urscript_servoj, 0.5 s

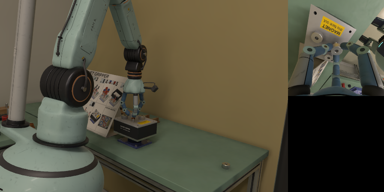R joints -12 8 129 -3 34 -161, 334 76 144, 1 0 -100, -100 8 -1, 23, tips 0 -18 146, 18 10 146, -17 11 146. Torso joints 268. Base. Camera -477 -728 472, 72 66 -22, 68 -73 5
servoj([-0.2143, 0.1465, 2.2588, -0.0504, 0.5891, -2.8042])
rq_move(213)
set_thumb([0.000, -0.018, 0.146])
set_index([0.018, 0.010, 0.146])
set_middle([-0.017, 0.011, 0.146])
set_torso([0.268])
set_base([0.000, 0.000, 0.0000])

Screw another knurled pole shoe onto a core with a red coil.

servoj([-0.2120, 0.1646, 2.2569, -0.0589, 0.5652, -2.7984])
rq_move(240)
set_thumb([0.000, -0.006, 0.140])
set_index([0.003, 0.002, 0.139])
set_middle([-0.002, 0.001, 0.138])
